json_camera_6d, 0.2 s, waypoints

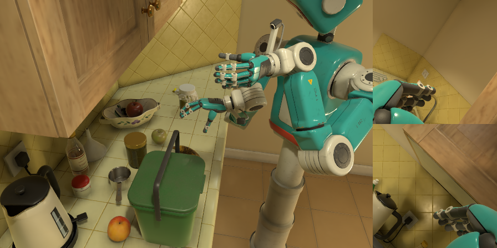R 20 -4 757, -61 72 33, -79 -54 -29, 63, tips 10 -7 82, 14 68 82, 3 69 83, -8 69 80, -19 68 68. L 63 -111 527, -98 -12 13, 17 -53 83, 63, tips 10 8 81, 14 -69 82, 3 -70 83, -8 -70 80, -19 -69 68. Camera 1716, 0 -81 -58
{"right": {"position": [0.020, -0.004, 0.757], "rotation": [0.036, 0.439, -0.898, -0.791, -0.536, -0.294], "gripper": 0.063, "thumb": [0.010, -0.007, 0.082], "index": [0.014, 0.068, 0.082], "middle": [0.003, 0.069, 0.083], "ring": [-0.008, 0.069, 0.080], "little": [-0.019, 0.068, 0.068]}, "left": {"position": [0.063, -0.111, 0.527], "rotation": [0.035, -0.841, -0.541, 0.173, -0.527, 0.832], "gripper": 0.063, "thumb": [0.010, 0.008, 0.081], "index": [0.014, -0.069, 0.082], "middle": [0.003, -0.070, 0.083], "ring": [-0.008, -0.070, 0.080], "little": [-0.019, -0.069, 0.068]}}

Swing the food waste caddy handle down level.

{"right": {"position": [0.007, 0.011, 0.763], "rotation": [0.035, 0.438, -0.898, -0.792, -0.536, -0.292], "gripper": 0.055, "thumb": [0.010, -0.001, 0.082], "index": [0.014, 0.062, 0.082], "middle": [0.003, 0.065, 0.083], "ring": [-0.008, 0.064, 0.080], "little": [-0.019, 0.065, 0.070]}, "left": {"position": [0.063, -0.111, 0.527], "rotation": [0.036, -0.841, -0.540, 0.173, -0.527, 0.832], "gripper": 0.063, "thumb": [0.010, 0.008, 0.081], "index": [0.014, -0.069, 0.082], "middle": [0.003, -0.070, 0.083], "ring": [-0.008, -0.070, 0.080], "little": [-0.019, -0.069, 0.068]}}
